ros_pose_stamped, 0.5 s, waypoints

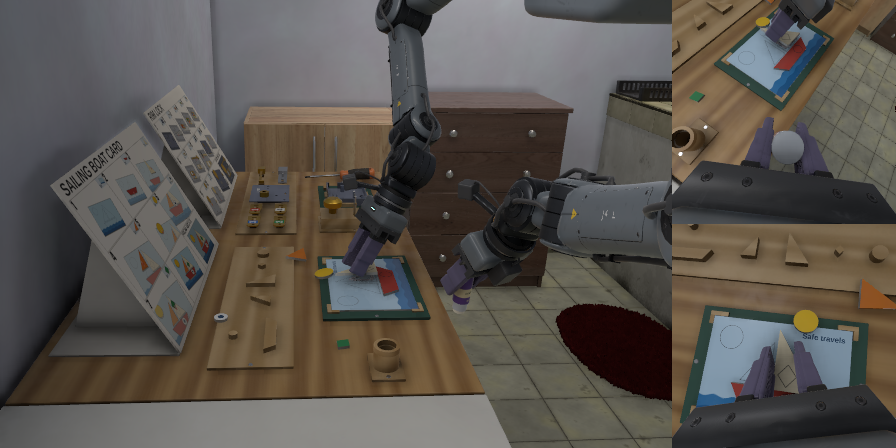R 313 -213 40, 48 11 -87, 29 -96 3, 28. L 170 -22 96, 27 -57 -78, -90 -44 0, 29. Base. Camera 423 813 508, -7 -93 -35, -100 6 2
right_pose: {position: {x: 0.3133, y: -0.2126, z: 0.0402}, orientation: {x: -0.956, y: -0.146, z: -0.252, w: 0.021}}
right_gripper: {position: 0.0280}
left_pose: {position: {x: 0.1704, y: -0.0216, z: 0.0963}, orientation: {x: 0.799, y: -0.499, z: 0.284, w: 0.179}}
left_gripper: {position: 0.0287}
base: {forward: 0.0000, left: 0.0000, turn_left: 0.000}

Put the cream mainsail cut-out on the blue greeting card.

right_pose: {position: {x: 0.3142, y: -0.2125, z: 0.0300}, orientation: {x: -0.955, y: -0.147, z: -0.257, w: 0.018}}
right_gripper: {position: 0.0256}
left_pose: {position: {x: 0.1704, y: -0.0218, z: 0.0965}, orientation: {x: 0.799, y: -0.499, z: 0.283, w: 0.179}}
left_gripper: {position: 0.0155}
base: {forward: 0.0000, left: -0.0001, turn_left: 0.000}
